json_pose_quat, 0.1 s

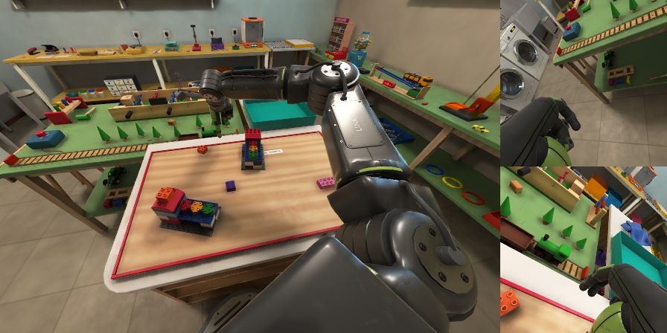R 625 -288 123, -1 -1 -100, 84 -55 0, 74, tips 15 3 124, 24 92 125, 7 92 125, -10 40 66, -22 39 59. L 548 375 130, -4 -1 -100, -99 -16 4, 33, tips 15 -14 110, 15 -80 111, 6 -44 74, -10 -41 66, -22 -40 59. Base. Head -36 45. Camera 88 -47 486, 57 -41 -71, -58 -81 0
{"right": {"position": [0.625, -0.288, 0.123], "rotation": [0.003, 0.880, 0.475, -0.007], "gripper": 0.074, "thumb": [0.015, 0.003, 0.124], "index": [0.024, 0.092, 0.125], "middle": [0.007, 0.092, 0.125], "ring": [-0.010, 0.040, 0.066], "little": [-0.022, 0.039, 0.059]}, "left": {"position": [0.548, 0.375, 0.130], "rotation": [0.017, 0.763, -0.647, -0.012], "gripper": 0.033, "thumb": [0.015, -0.014, 0.110], "index": [0.015, -0.080, 0.111], "middle": [0.006, -0.044, 0.074], "ring": [-0.010, -0.041, 0.066], "little": [-0.022, -0.040, 0.059]}, "base": [0.000, 0.000, 0.000], "head": [-0.623, 0.787]}

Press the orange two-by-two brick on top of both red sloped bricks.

{"right": {"position": [0.640, -0.262, 0.110], "rotation": [0.002, 0.778, 0.628, -0.003], "thumb": [0.016, 0.003, 0.124], "index": [0.024, 0.091, 0.125], "middle": [0.007, 0.091, 0.125], "ring": [-0.010, 0.040, 0.065], "little": [-0.021, 0.039, 0.058]}, "left": {"position": [0.548, 0.374, 0.130], "rotation": [0.018, 0.763, -0.647, -0.013], "gripper": 0.034, "thumb": [0.015, -0.013, 0.110], "index": [0.016, -0.081, 0.110], "ring": [-0.010, -0.041, 0.065], "little": [-0.021, -0.040, 0.059]}}
